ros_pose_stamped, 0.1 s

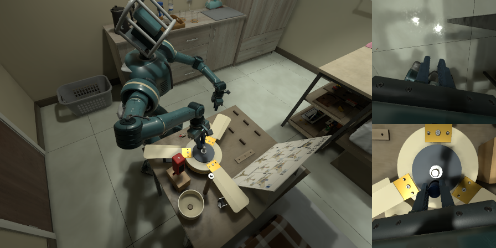R 372 -318 888, 23 -15 -96, -57 -82 -1, 22. L 461 171 678, 0 1 -100, 34 -94 -1, 18. Base. Camera 341 -801 1607, -7 64 -77, 99 15 4
right_pose: {position: {x: 0.3724, y: -0.3183, z: 0.8885}, orientation: {x: 0.945, y: -0.296, z: 0.134, w: 0.039}}
right_gripper: {position: 0.0225}
left_pose: {position: {x: 0.4610, y: 0.1709, z: 0.6775}, orientation: {x: -0.985, y: -0.171, z: -0.001, w: 0.004}}
left_gripper: {position: 0.0177}
base: {forward: 0.0000, left: 0.0000, turn_left: 0.000}

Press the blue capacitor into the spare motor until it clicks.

right_pose: {position: {x: 0.3724, y: -0.3183, z: 0.8835}, orientation: {x: 0.945, y: -0.296, z: 0.134, w: 0.039}}
right_gripper: {position: 0.0000}
left_pose: {position: {x: 0.4610, y: 0.1709, z: 0.6775}, orientation: {x: -0.985, y: -0.172, z: -0.002, w: 0.004}}
